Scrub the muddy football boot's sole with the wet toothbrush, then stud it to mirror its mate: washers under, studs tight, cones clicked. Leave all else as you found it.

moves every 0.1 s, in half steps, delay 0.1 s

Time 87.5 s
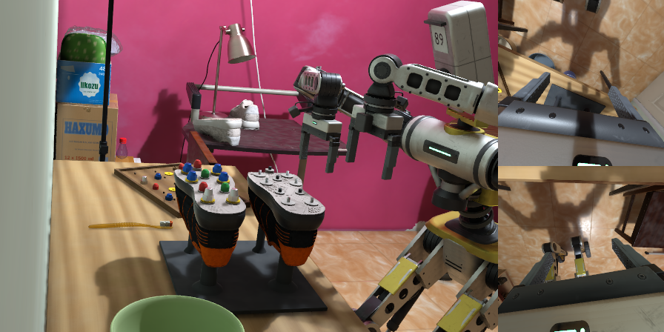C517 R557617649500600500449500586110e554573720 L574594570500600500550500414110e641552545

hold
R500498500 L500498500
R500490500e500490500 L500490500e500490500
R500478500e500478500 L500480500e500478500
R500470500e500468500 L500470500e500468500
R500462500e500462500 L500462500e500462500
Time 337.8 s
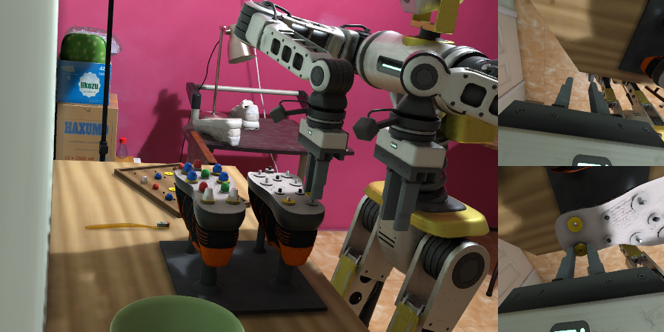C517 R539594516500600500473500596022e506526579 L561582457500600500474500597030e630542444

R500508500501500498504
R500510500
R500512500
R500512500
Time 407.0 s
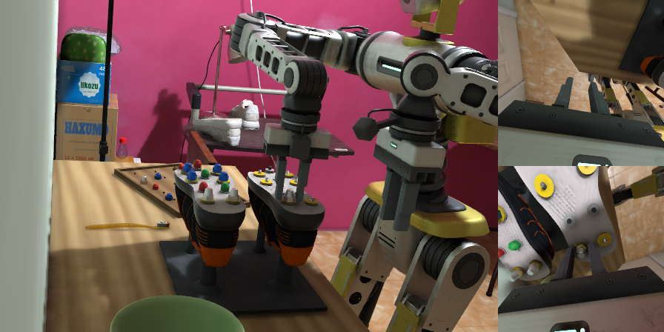C517 R528596513501600500598499521027e504532581 L561582457500600500474500597030e630543444

R500502500500390500500
R500502500500390500500
R500500500500390500500
R500500500500390500500
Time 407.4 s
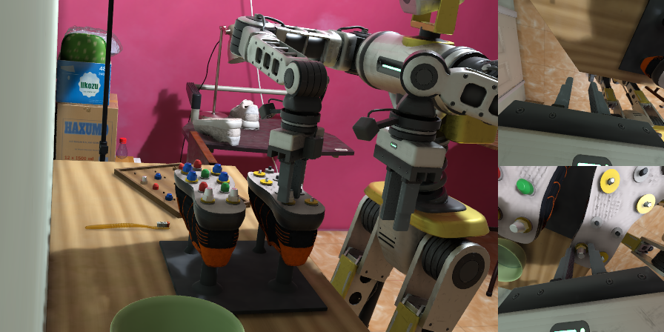C517 R528596513500600501549499587027e504533581 L561582457500600500474500597030e630543444

R500500500500390500500e500498500
R500500500500406500500
R500500500500450500500
R500500500500486500500
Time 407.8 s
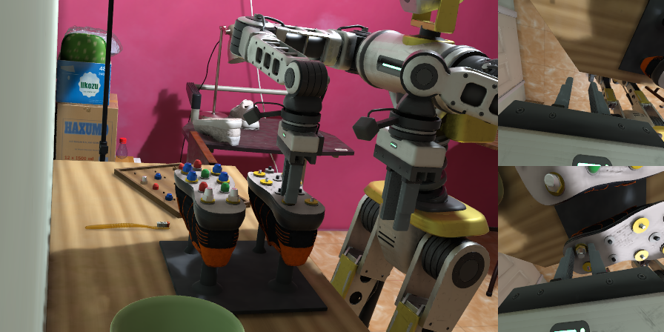C517 R528596513500600500479499598027e504533581 L561582457500600500474500597030e631542444

hold
hold
R500500500500500500473
hold
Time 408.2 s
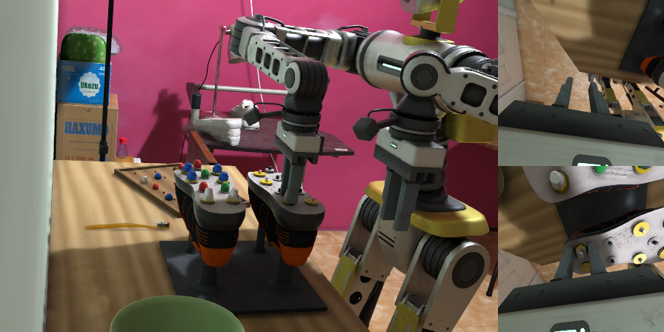C517 R528596513500600500477500597027e504533581 L561582457500600500474500597030e631542444

hold
hold
R500500500500518500500
R500500500498564499500
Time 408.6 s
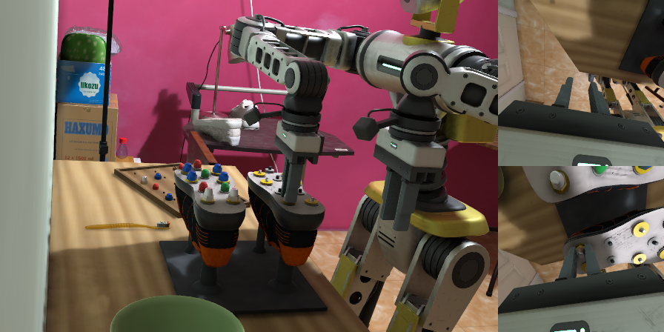C517 R528596513500600500479499598016e504533581 L561582457500600500474500597030e631542444

R500500500498600499500
R500500500498612499500
R500500500498616499500
R500500500500616500500
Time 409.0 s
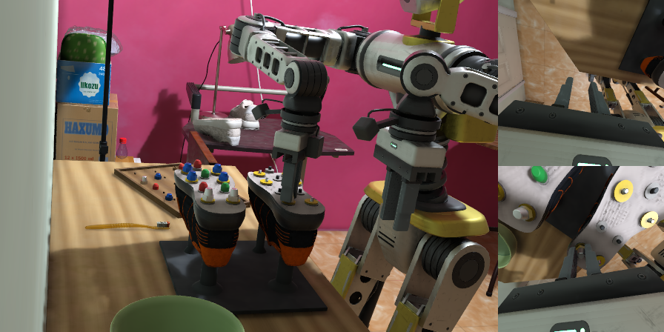C517 R528596513500600500550500587016e504533581 L561582457500600500474500597030e631542444

R500500500500616500500
R500500500500616500500
R500500500500616500500
R500500500500616500500
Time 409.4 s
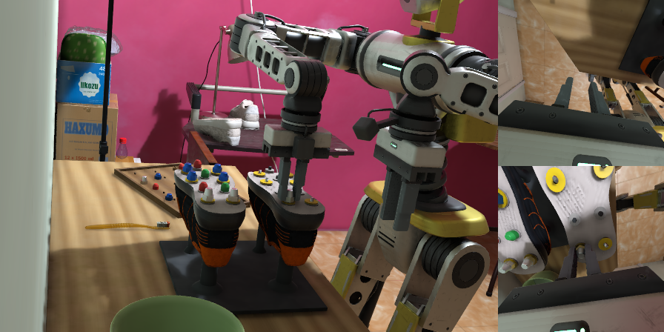C517 R528596513500600500599500517016e504532581 L561582457500600500474500597030e631542444

R500500500500616500500e503484497
R500500500500614500500
R500500500500614500500
R500500500502616501500
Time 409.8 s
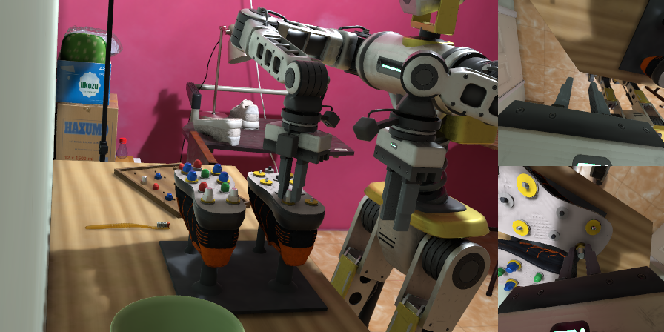C517 R528596513500600500576500435016e504530581 L561582457500600500474500597030e630543444

R500500500502616501500
R500500500500616500500
R500500500500616500500
R500500500500618500500
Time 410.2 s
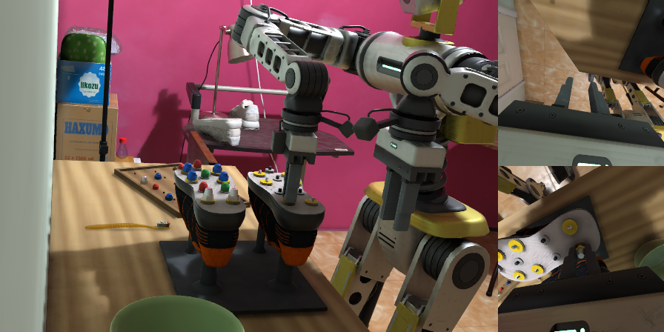C517 R528596513500600500500500400016e505528580 L561582457500600500474500597030e630543444

R500500500500600500500
R500500500500556500500
hold
hold
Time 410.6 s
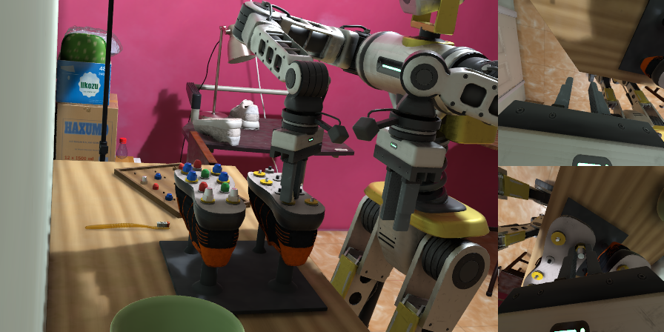C517 R528596513500600500447500415017e506526580 L561582457500600500474500597030e630543444

R500500500502504501512
hold
hold
hold
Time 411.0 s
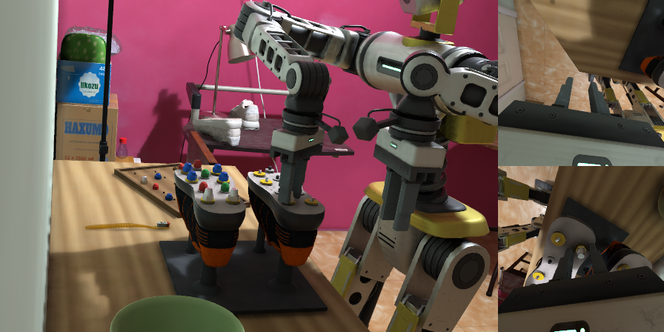C517 R528596513499600501446500416029e506526580 L561582457500600500474500597030e630543444

R500498500
R499478502
R498452506498498499500
R483442530498488499500
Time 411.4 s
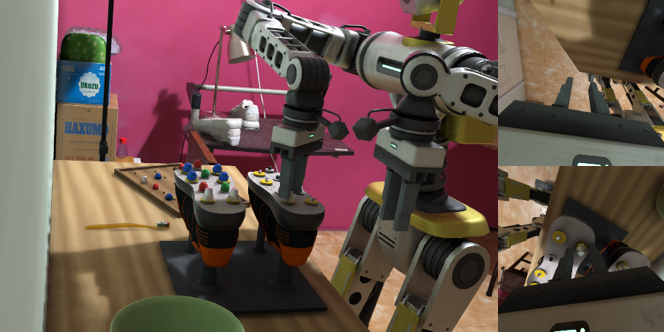C517 R528593513499600500446500416029e506525580 L561582457500600500474500597030e630543444

R462446562501478498500
R446464584501472498500
R439486596502470501500
R439498600502470501500
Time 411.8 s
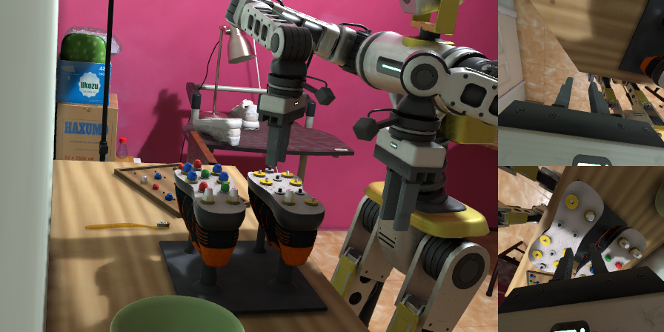C517 R519583528500600500461500408029e500519594 L561582457500600500474500597030e630543444

R438500602500470500500
R438506602500470500500
R438510602502470501500
R439516600503470499500
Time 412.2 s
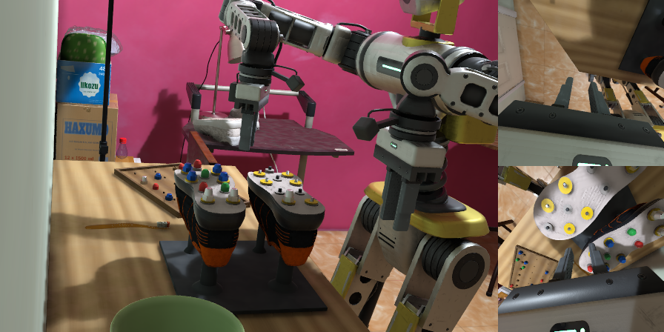C517 R505584550500600500483499402029e496521618 L561582457500600500474500597030e630543444

R438522597503470499500
R438528597502470501500
R441532596502470501500e525522589
R443538595500470500500e529516578
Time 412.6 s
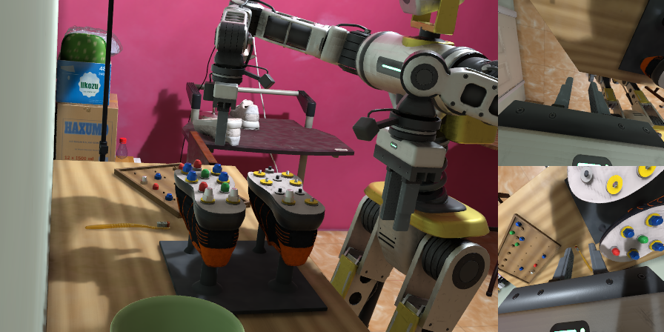C517 R492589572500600500505500400029e498526641 L561582457500600500474500597030e630543444

R442544595500470500500
R442546593500470500500
R442546593502470501500
R442546593501470503500
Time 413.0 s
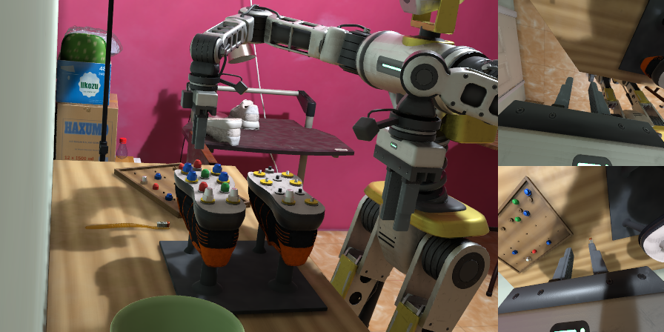C517 R479599593500600500528500404029e505531657 L561582457500600500474500597030e631542444

R442546593500470500500
R442548593500470500500
R443548591499470502500
R443546591501470503500e513508516
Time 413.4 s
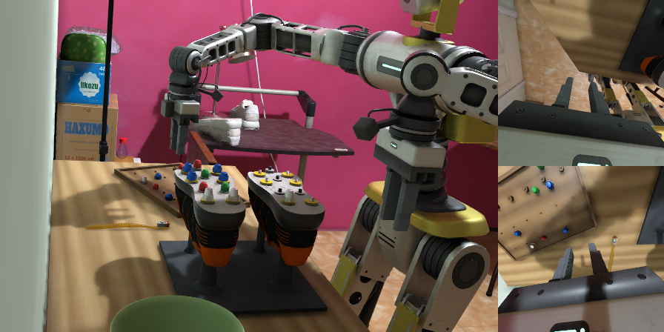C517 R466609613500600500549500413029e511536666 L561582457500600500474500597030e631542444

R442544593502470501500
R442546593500470500500
R443548591500470500500
R448544584501472503500
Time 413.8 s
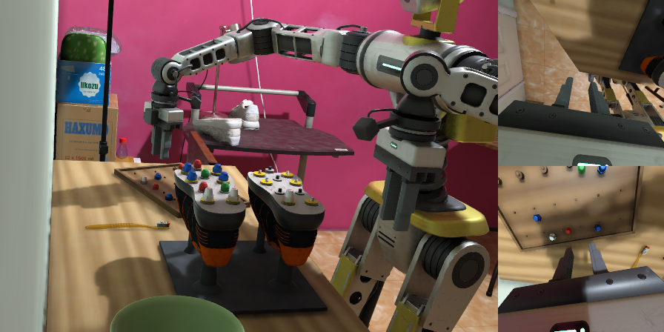C517 R454620634500600500567500426029e513539667 L561582457500600500474500597030e631542444

R453544573501474503500
R467546551500480500500
R482550527500486500500
R492544508
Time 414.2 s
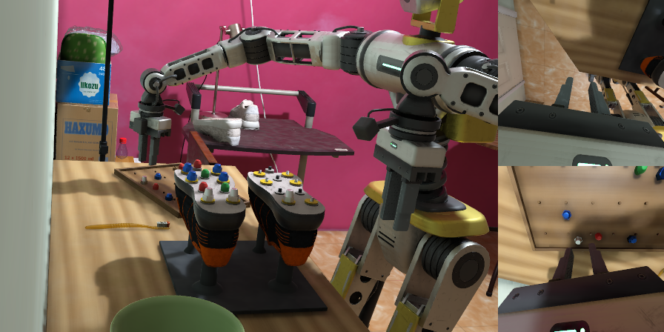C517 R445630648500600500578500438029e509544663 L561582457500600500474500597030e631542444

R497530501
R500516500
hold
hold
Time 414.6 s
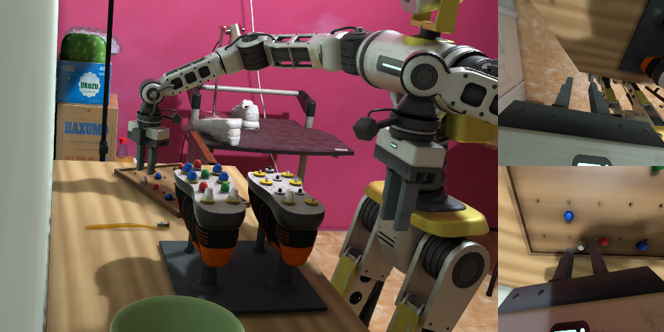C517 R444636648500600500580500439029e508548660 L561582457500600500474500597030e631542444

hold
hold
R499516497500502500496
R498532495500506500500
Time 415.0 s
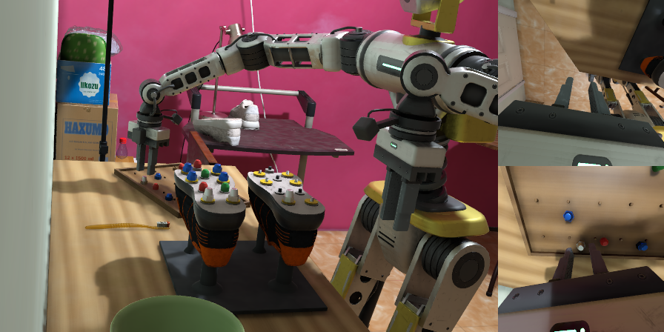C517 R444636648499600500579501439028e508548660 L561582457500600500474500597030e631542444

R497536497
R499528497
R500516500
hold
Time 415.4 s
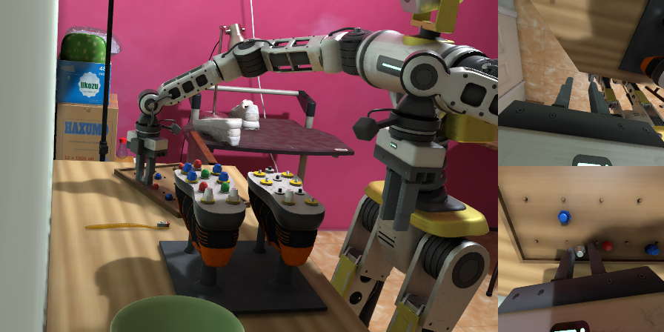C517 R444642648500600500578500437025e507552657 L561582457500600500474500597030e631542444

hold
hold
R500498500500500500495
hold
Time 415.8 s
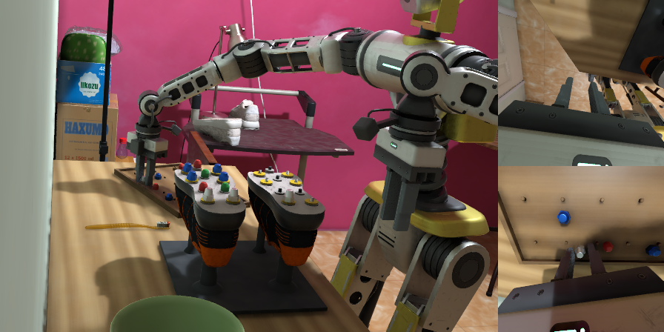C517 R444643648500600500578501437025e507552656 L561582457500600500474500597030e631542444

R500500500500500500495
hold
R500500500500500500495
R500500500
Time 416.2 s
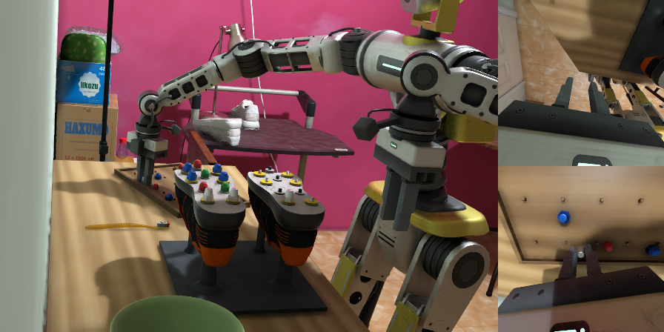C517 R444643648500600500578501437016e507552656 L561582457500600500474500597030e631542444

R500484500500500500495
R501458498498498499504
R512434483500480500500
R532420457501452498500e518444538
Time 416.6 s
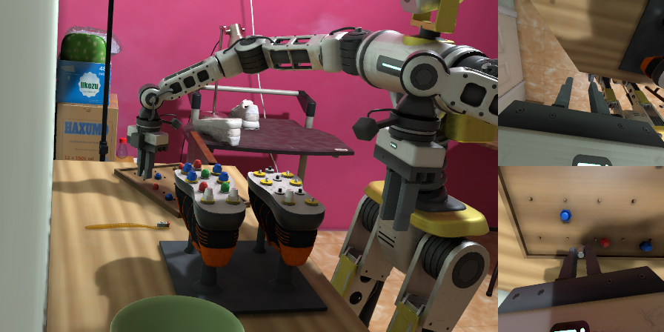C517 R444639647500600500578500438016e507550659 L561582457500600500474500597030e631542444

R548424434501434498500e525454539
R559438419501428498500e523470532
R564448412501424498500e515476520
R566450409499424497500
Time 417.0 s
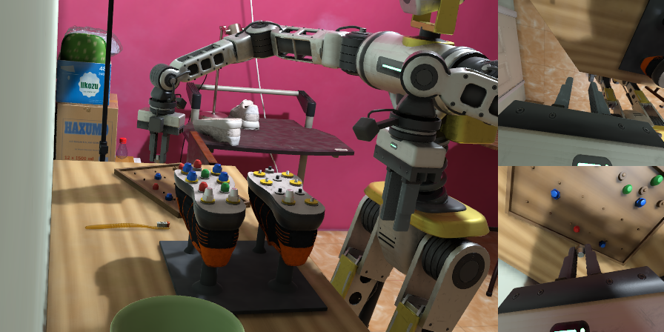C517 R455621632499600501599501485016e512541667 L561582457500600500474500597030e630543444

R566450409499424497500
R566450409501424498500
R564448408501426498500
R564448408499426497500
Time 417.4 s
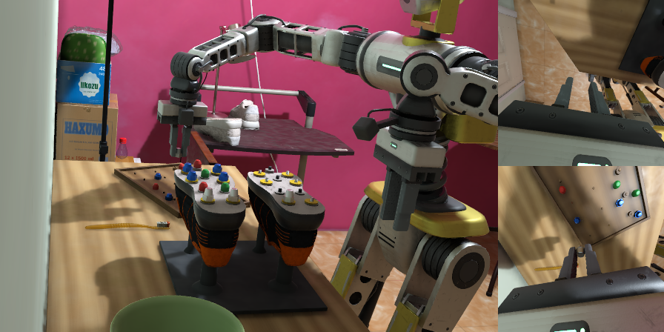C517 R470610612499600501591500541016e513537668 L561582457500600500474500597030e630542444

R566450409499424497500
R566450409501424498500e470474459
R566450409501426498500
R564448408500426500500
